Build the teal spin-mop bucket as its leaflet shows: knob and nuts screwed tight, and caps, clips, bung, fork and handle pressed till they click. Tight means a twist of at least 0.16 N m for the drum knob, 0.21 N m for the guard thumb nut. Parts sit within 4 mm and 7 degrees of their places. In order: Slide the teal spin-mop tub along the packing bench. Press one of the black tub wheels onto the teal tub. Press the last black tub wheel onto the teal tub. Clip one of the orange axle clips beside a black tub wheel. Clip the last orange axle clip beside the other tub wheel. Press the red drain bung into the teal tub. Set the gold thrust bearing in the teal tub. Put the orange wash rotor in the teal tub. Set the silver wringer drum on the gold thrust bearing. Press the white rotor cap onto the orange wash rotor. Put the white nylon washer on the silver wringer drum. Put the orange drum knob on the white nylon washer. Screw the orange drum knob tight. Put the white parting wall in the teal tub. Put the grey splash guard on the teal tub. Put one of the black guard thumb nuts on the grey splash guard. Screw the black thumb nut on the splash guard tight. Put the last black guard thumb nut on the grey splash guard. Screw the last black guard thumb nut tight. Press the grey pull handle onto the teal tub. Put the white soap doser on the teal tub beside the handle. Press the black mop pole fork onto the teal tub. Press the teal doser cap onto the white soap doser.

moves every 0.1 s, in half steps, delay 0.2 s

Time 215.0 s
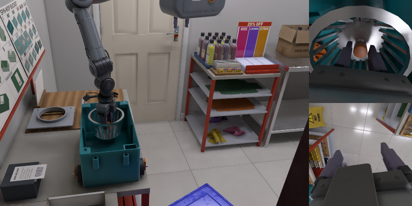C529 R556621764500600500585500552094e617522737 L454681512500600499518501598039e427546539

L500500503500392500500
L503498497500392500500
L500500500499392501500
L500500500499392501500
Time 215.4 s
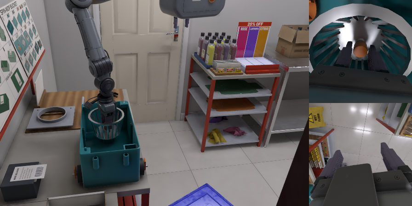C529 R556621764500600500585500552094e617523737 L454680512501600500439500579039e427546540

L499500501500390500500
L500500500500390500500
L499500499500392500500
L500500500500392500500
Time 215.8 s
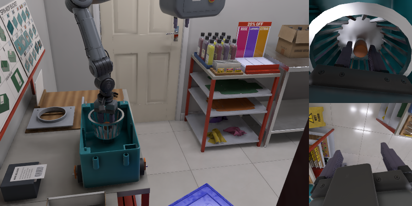C529 R556621764500600500585500552094e617523737 L454680512500600500400500507039e427546539

L501500499500392500500
L500500500500390500500
L500500500500390500480
L500500500500392500500
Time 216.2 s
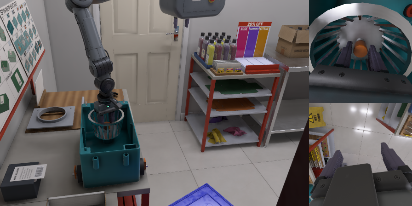C529 R556621764500600500585500552094e617523737 L454681512500600500428500431039e427546539

L500500500500400500500
L500500500500438500500
hold
hold
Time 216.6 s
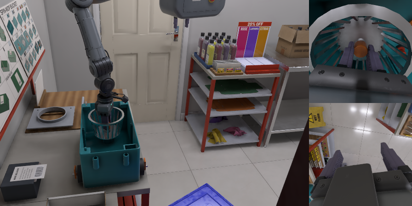C529 R556621764500600500585500552094e617523737 L454681512500600500496500400031e427545539

hold
L500500500500542500500
L500500500500584500500
L500500500500596500500
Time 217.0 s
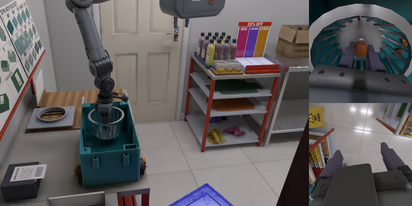C529 R556621764500600500585500552094e617523737 L454681512500600500494500400030e427545539

L500500500500596500500
L500500500500598500500
L500500500500598500500
L500500500500598500500
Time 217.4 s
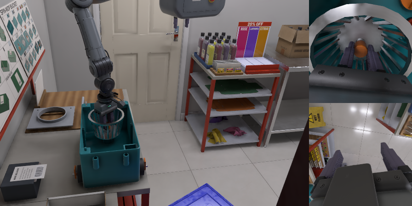C529 R556621764500600500585500552094e617523737 L454681512500600500429500430030e427546539

L500500500500598500500
L500500500500596500500
L500500500500596500500
L500500500500598500500
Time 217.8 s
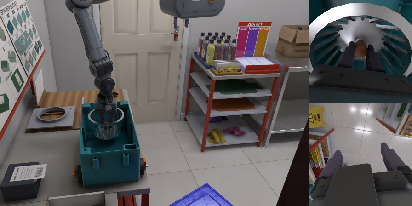C529 R556621764500600500585500552094e617523737 L454681512500600500400500497030e427546539

L500500500500598500500
L500500500500598500500
L500500500500598500500
L500500500500598500500
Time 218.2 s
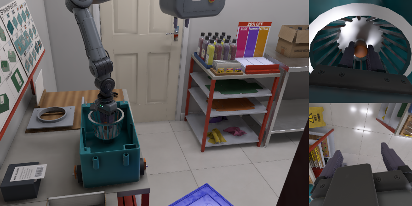C529 R556621764500600500585500552094e617523737 L454681512500600500425500566030e427546539

L500500500499596499500
L500500500499596499500
L500500500500594500500
L500500500500580500500
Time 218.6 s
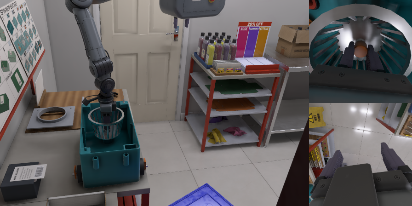C529 R556621764500600500585500552094e617523737 L454681512500600500490500599030e427546539

L500500500499564499500
L500500500499556499500
L500500500500554500500
L500500500500554500500
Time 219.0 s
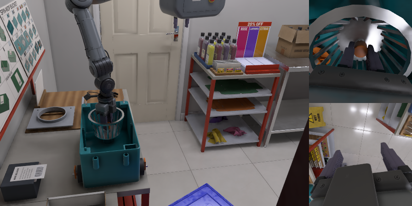C529 R556621764500600500585500552094e617523737 L454681512500600500546500589030e427546540

L500500500500552500500
L500500500500540500500
L500500500500528500500
L500500500500492500500
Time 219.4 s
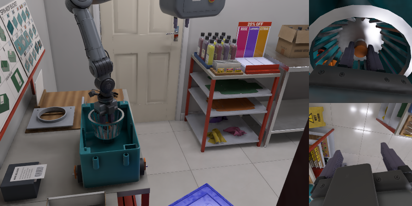C529 R556621764500600500585500552094e617523737 L454681512500600500576500565030e427546540

hold
hold
hold
hold
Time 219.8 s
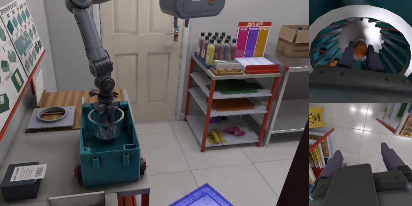C529 R556621764500600500585500552094e617523737 L454681512500600500576500565031e427546540

L500500500500518500500
L500500500500538500500
L500500500500546500500
L500500500500548500500
L500500500500532500500
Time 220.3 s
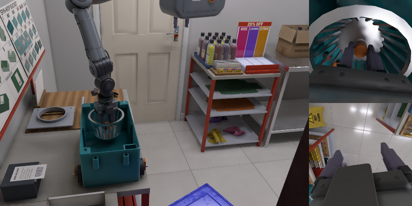C529 R556621764500600500585500552094e617523737 L454681512500600500585500552032e427546540

hold
hold
L499500501500504500510
hold
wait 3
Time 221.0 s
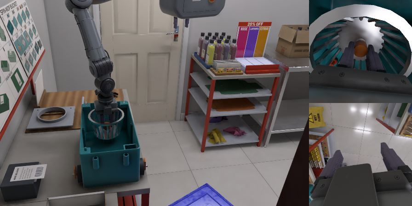C529 R556621764500600500585500552094e617523737 L454681512500600499593500537031e427546540

hold
hold
hold
L501486499
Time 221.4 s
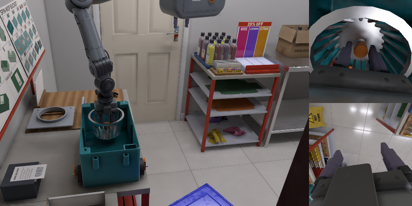C529 R556621764500600500585500552094e617523737 L454681512500600500593500536041e427546540

L501472499500498500500
L501458499
L501446499500498500500
L500430497
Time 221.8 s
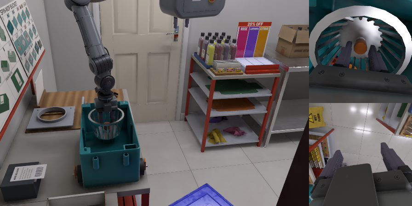C529 R556621764500600500585500552094e617523737 L454677512500600500593500536041e426544540

L499418499
L500412500
L500410500
L500414500
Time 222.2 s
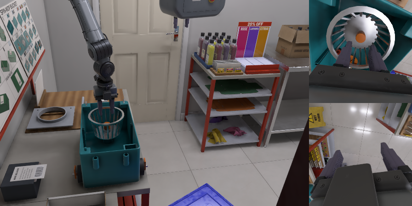C529 R556621764500600500585500552094e617523737 L454660512500600499593500537041e422534545

L500422500
L501440501
L503458500
L500478500
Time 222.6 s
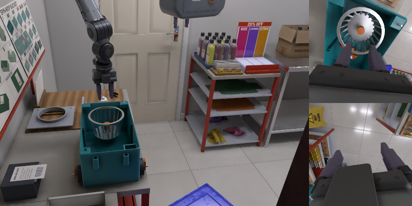C529 R556621764500600500585500552094e617523737 L454642512500600499593501537041e418522552

hold
hold
hold
hold
B500501500
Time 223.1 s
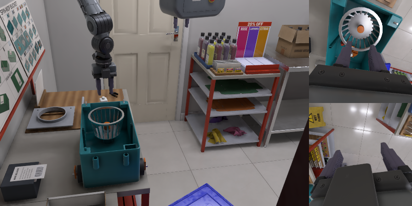C529 R556621764500600500585500552094e617523737 L454637512500600500593500537041e417519554

B497508500
L500500500 B492522501
B487536502
B484546502
B483549502
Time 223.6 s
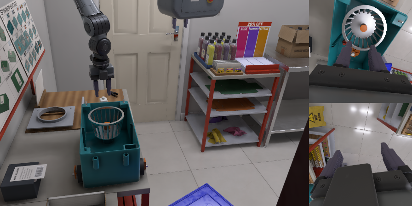C529 R551620759500600500585500552094e615523734 L450638507500600500593500537041e414519551

B483545501
B486536501
B491523501
B497509501
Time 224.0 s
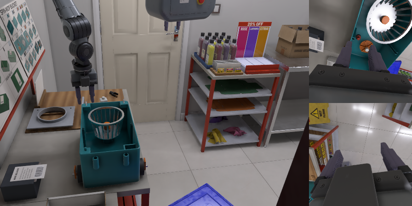C529 R536621742500600500585500553094e600523717 L437637489500600500593500537041e401519533

hold
hold
hold
hold
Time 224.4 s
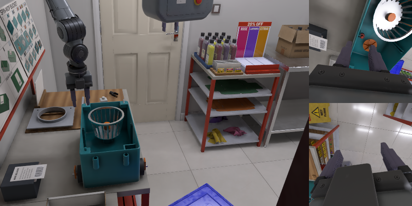C529 R534621739500600500585500553094e596523712 L435638486500600500593500538041e397519527

hold
R500504500 L500506500
R500518500e500518500 L500518500e500518500
R500534500e500536500 L500534500e500534500
R501546499e500544500 L500544500e501544499
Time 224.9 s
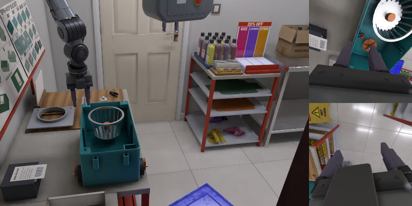C529 R534621739500600500585500553094e596523713 L435638486500600500593500538041e397520527

R500550500e499546501 L500548500e503544497
R500548500e499546501 L500548500e500546500
R500542500e500542500 L500542500e500544500
R499540501e500540500 L500540500e500542500
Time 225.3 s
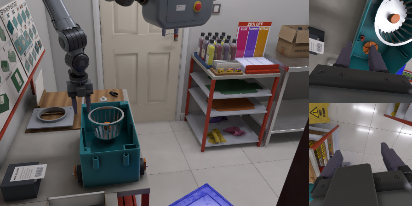C529 R534631739500600500585500553094e596532713 L435648486500600500593500538041e397528527

R500536500e500538500 L500538500e500540500
R500526500e501532499 L499528499e498532504
R500512500e501518499 Le500518503
hold
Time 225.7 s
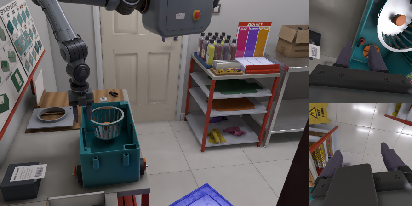C529 R534640739500600500585500553094e595541713 L435657486500600500593500538041e397538527

hold
L501502501
hold
L498500504501500501485
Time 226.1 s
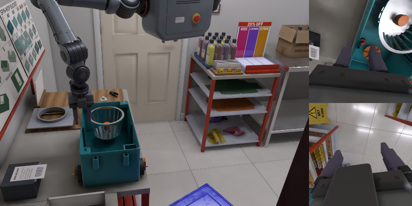C529 R534641739500600500585500553094e596543713 L434658485500600500593500538041e397540527

L483498523508502503500
L468496545514504506500
L460492557518504508500
L457492560519504510500
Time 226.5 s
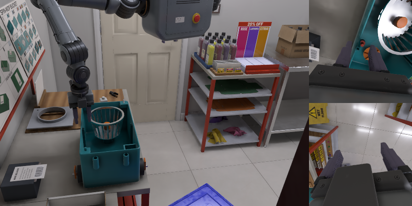C529 R534642739500600500585500553094e596543713 L433658488499600502593500537041e397540528

L457494560519504510500
L457496560519504510500
L455496564522504510500
L451498568523506511500
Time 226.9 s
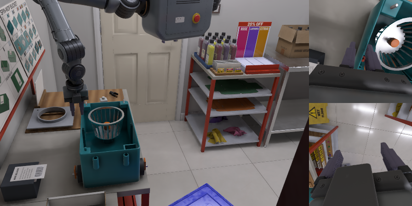C529 R534642739500600500585500553094e596543713 L424656501492598516594502534026e396536530

L446502575526506511500
L442508582529506512500
L440522586529506512500
L440536586528506510500
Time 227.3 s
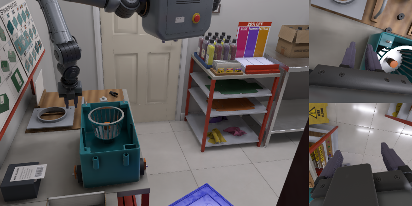C529 R534642739500600500585500553094e596543713 L413656516486593534595503531026e397534531

L443540586528506510500
L443540583529506512500
L442540582529506512500
L442538582528506510500
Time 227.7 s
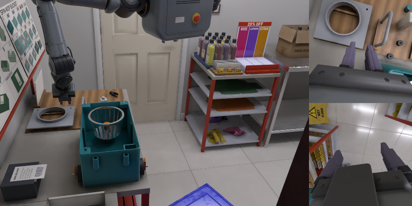C529 R534642739500600500585500553094e596543713 L400663536481582554596504527026e398540526

L443538583528506510500
L443538583528504510500
L444538582529504509500
L442538579529506509500
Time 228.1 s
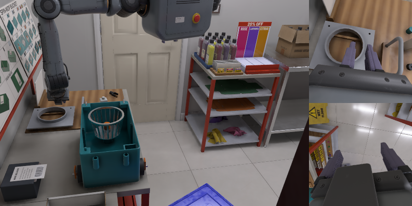C529 R534642739500600500585500553094e596543713 L387672555479566572597506523026e400554520

L435536569525506507500
L428534554521504505500
L422528530514502506500
L423522507507500505500
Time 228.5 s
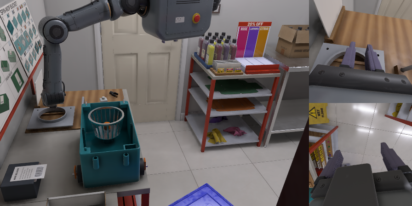C529 R534642739500600500585500553094e596543713 L374680572479547586598507520026e405575518

L423518491
L426516486
L439512485
L453510486
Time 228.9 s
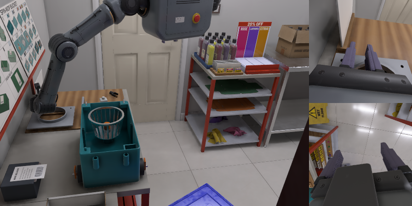C529 R534642739500600500585500553094e596543713 L357685576479540589598508520026e412593523

L472506490
hold
hold
L499500499500500500500
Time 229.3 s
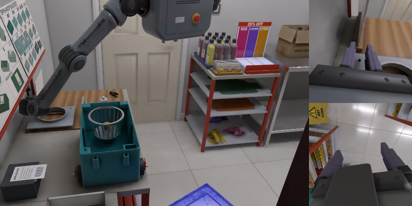C529 R534641739500600500585500553094e596543713 L347688574479540589598508520026e417606531

hold
hold
L496500520
L491500538
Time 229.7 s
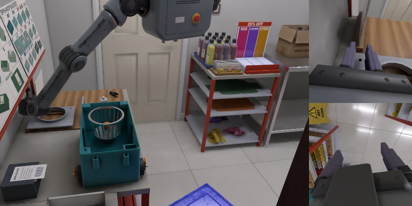C529 R534642739500600500585500553094e596543713 L347687573479540589598508520026e417606531

L486500547
L487500549
L490500543500498497500
L491500532500498497474
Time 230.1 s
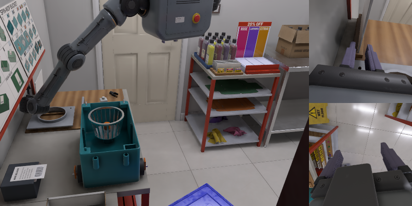C529 R534642739500600500585500553094e596543713 L345687580479540589598508520026e414605533

L495500515
hold
hold
L500500500
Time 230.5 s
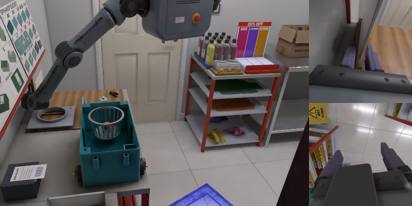C529 R534642739500600500585500553094e596543713 L343687588478540589598507521026e412603535

hold
hold
hold
hold
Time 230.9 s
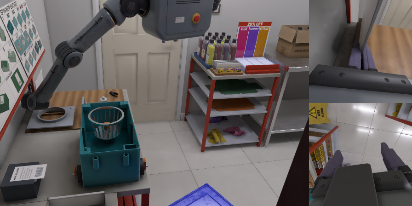C529 R534642739500600500585500553094e596543713 L343688587478540589598507521008e412603535

L501482501
L504466502
L510464502
L521476505
L536488508
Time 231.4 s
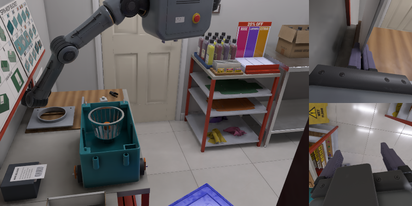C529 R534642739500600500585500553094e596543713 L344683588478541589598507521008e409596532

L543496510
L546498510
L549500510
L549500510
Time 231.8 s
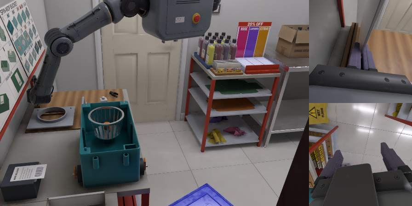C529 R534642739500600500585500553094e596543713 L352681589478541589598507521008e405587527

L549498513
L550498511
L548498508
L541496501503502495500
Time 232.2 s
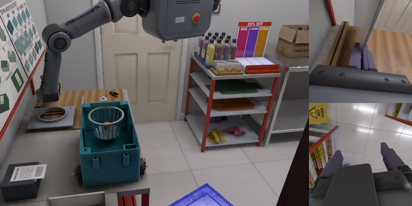C529 R534642739500600500585500553094e596543713 L363681592478541589598507521008e404582525

L534494493505502490500
L519508491503502492500
L507522493500500494500
L501518499
